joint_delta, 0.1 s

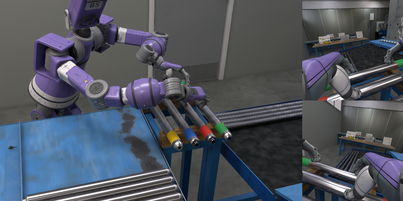R joints 103 28 -59 55 107 -64 -18, 664 -78 1058, -14 47 -87, 75 63 22, 51, tips 15 14 124, 21 80 126, 4 80 125, -12 80 122. L joints 105 29 -79 118 26 -103 122, 566 39 1059, 47 -26 -84, -75 -62 -23, 51, tips 15 -14 125, 21 -80 126, 4 -80 125, -12 -81 122. Torso joints 430. Base. Camera 991 -1390 1843, -32 80 -50, 92 38 2

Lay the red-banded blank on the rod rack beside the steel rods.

R500500500501499501501500t500500500i500500500m500500500r500500500 L500501500501500501500501t500500500i500500500m500500500r500500500 B500493501
